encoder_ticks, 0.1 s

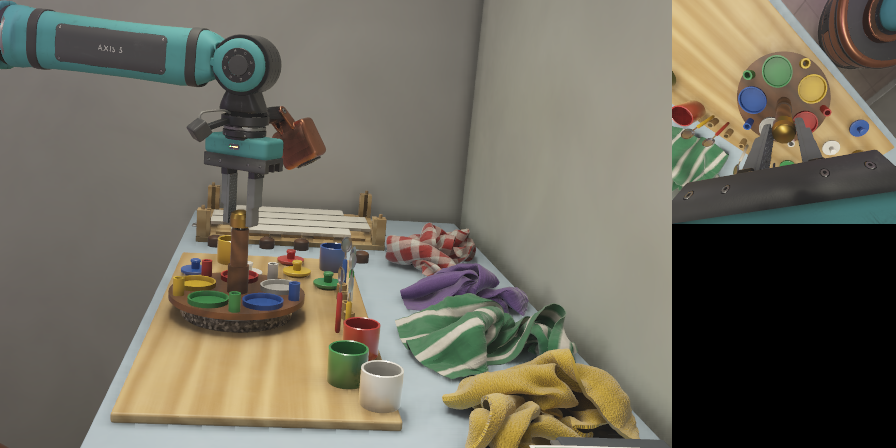R joints 11 3 90 0 87 -71, 674 -118 167, 0 0 -100, -87 50 0, 31. Camera 797 -1296 428, 2 98 -22, 100 0 7
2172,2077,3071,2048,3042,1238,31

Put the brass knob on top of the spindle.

2172,2077,3073,2049,3041,1630,26
